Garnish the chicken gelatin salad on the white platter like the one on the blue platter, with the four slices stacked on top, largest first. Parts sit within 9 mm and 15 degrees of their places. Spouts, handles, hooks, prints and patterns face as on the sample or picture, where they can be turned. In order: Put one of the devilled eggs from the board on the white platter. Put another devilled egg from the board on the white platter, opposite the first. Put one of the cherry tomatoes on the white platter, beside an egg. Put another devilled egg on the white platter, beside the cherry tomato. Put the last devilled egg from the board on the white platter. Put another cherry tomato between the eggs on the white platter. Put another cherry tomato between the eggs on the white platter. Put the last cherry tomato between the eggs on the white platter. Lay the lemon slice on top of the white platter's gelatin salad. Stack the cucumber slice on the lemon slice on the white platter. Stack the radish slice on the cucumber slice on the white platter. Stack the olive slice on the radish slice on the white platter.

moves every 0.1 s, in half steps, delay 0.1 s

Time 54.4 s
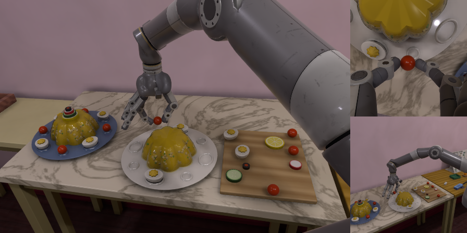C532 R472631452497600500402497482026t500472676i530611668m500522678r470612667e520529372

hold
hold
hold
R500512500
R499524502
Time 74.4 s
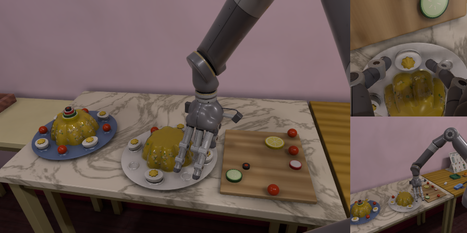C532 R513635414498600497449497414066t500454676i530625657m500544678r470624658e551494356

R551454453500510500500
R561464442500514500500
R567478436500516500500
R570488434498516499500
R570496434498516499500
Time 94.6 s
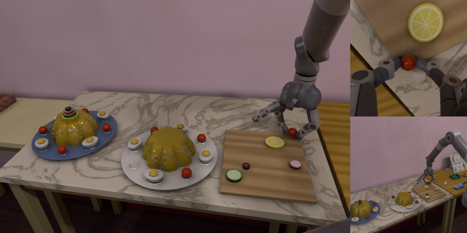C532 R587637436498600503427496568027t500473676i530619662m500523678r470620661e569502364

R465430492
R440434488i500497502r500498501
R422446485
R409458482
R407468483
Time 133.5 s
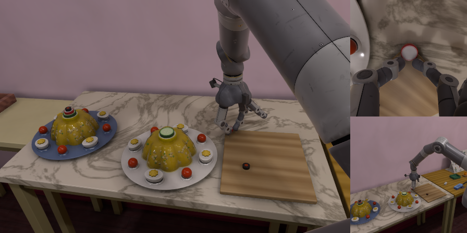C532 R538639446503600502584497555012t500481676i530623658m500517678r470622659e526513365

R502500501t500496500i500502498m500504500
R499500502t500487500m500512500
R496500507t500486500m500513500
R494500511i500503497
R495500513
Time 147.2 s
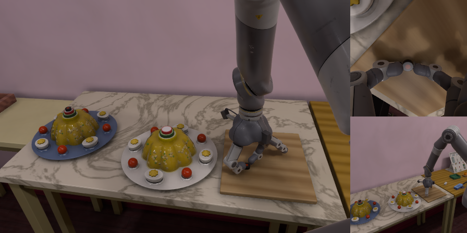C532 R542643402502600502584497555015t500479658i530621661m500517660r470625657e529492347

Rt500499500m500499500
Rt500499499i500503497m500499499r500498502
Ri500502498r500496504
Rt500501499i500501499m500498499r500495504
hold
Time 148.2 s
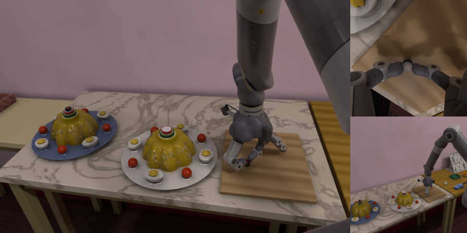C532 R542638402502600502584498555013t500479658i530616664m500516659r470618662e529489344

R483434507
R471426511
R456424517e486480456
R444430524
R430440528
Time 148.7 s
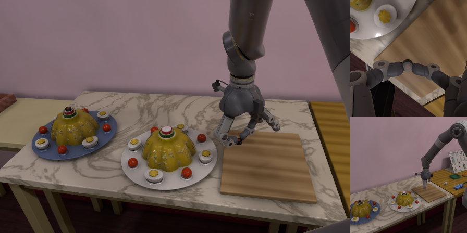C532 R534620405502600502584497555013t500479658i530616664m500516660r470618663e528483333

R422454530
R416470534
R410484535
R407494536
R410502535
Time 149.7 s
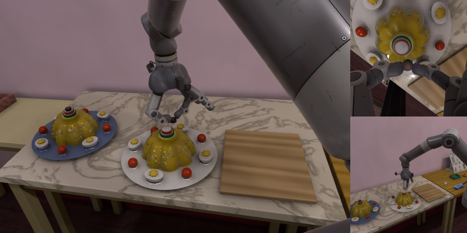C532 R487612423503600501584497555013t500479658i530616664m500515660r470617663e508497338

R480516507
hold
R500500500
hold
hold
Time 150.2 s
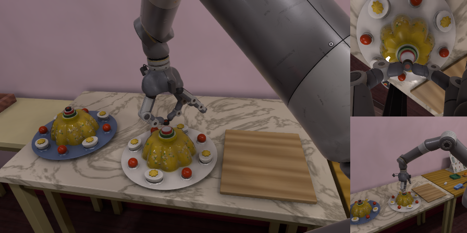C532 R484615424502600501584497555013t500479658i530616664m500515660r470617663e506499339

R500508500
R500518500
R502520501
R501516503
R500512500
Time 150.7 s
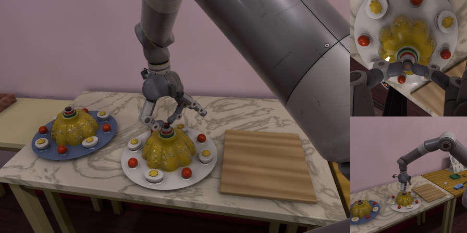C532 R484618424502600501584498555013t500479658i530616664m500515660r470617663e505501340

R500508500
R500504500
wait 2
Ri500502498m500499500
Rt500499500i500501500m500500501
Rt500498500m500502500
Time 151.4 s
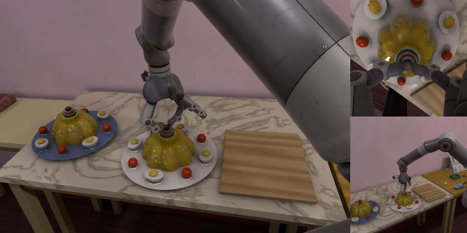C532 R484620424502600502584498555013t500479658i530615665m500515660r470617663e505501341

Rt500497500m500503500
Rt500491500i500504497m500511500r500503498
Rt500484502i500506495m500518501r500505496
Rt500483508i500506495m500522509r500505495
Rt500486508i500504496r500504496
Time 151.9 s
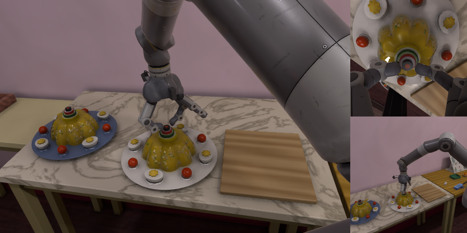C532 R484620424502600502584498555036t500469659i530620661m500528661r470621660e505501341

Rt500492506i500505496
hold
Ri500505496
hold
hold
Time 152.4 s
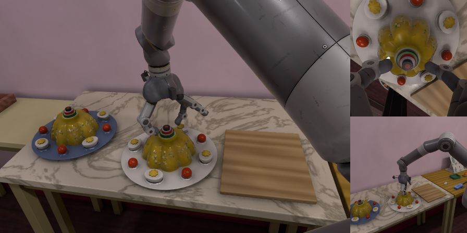C532 R484620424502600502584498555059t500458667i530624658m500540669r470624657e505501341

hold
Rt500499500i500502498
Rt500499500
R500490500
R500478500
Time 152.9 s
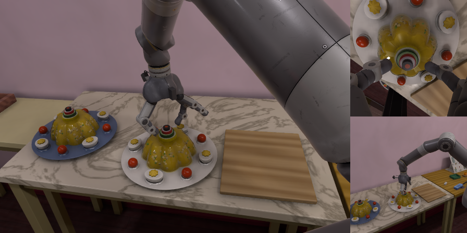C532 R484619424502600502584498555060t500457667i530623659m500540669r470624657e505501340

R501458498
R501438498
R499420502
R499412502
R498410504
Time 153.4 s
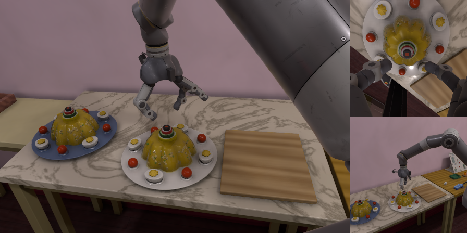C532 R484601425502600502584498555060t500457667i530623659m500540669r470624657e509494336

R498410504
R496416507
R494426511
R492450514
R489482517
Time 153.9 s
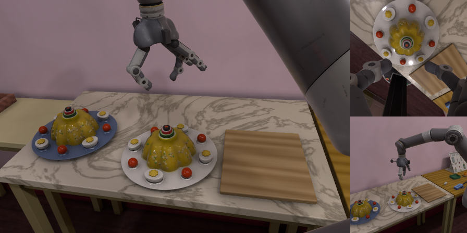C532 R483579427502600502584497555060t500457667i530623659m500540669r470624657e513491334

R491502513
hold
hold
hold
hold
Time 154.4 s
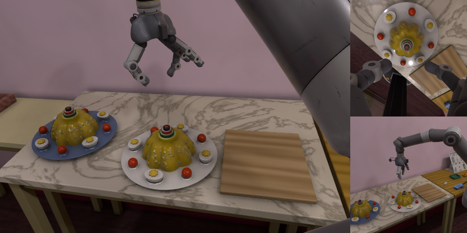C532 R481580428502600502584498555060t500457667i530623659m500540669r470624657e512493336

hold
hold
hold
hold
hold
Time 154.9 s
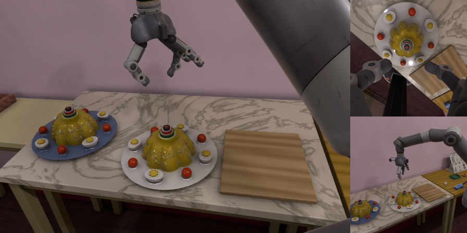C532 R481580428502600502584498555060t500457667i530623659m500540669r470624657e512493336

hold
hold
hold
hold
hold
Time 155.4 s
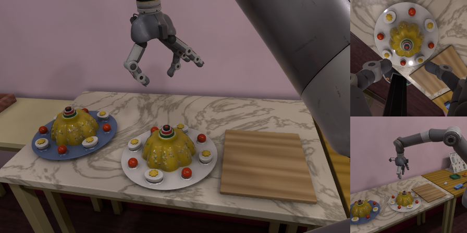C532 R481580428502600502584498555060t500457667i530623659m500540669r470624657e512493336

done
